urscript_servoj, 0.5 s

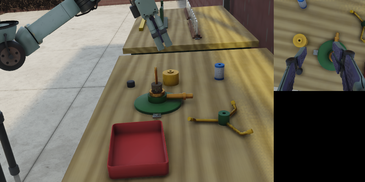R joints -15 114 72 90 84 96 -64, 704 -315 182, 33 -12 -94, -26 -96 3, 57. Torso joints 547. Base. Camera 339 -1166 431, 28 87 -41, 94 -34 -8
servoj([-0.2569, 1.9837, 1.2630, 1.5792, 1.4592, 1.6755, -1.1254])
rq_move(133)
set_torso([0.547])
set_base([0.000, 0.000, 0.0000])

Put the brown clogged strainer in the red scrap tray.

servoj([-0.2388, 1.8927, 1.1924, 1.7920, 1.6148, 1.5788, -1.0240])
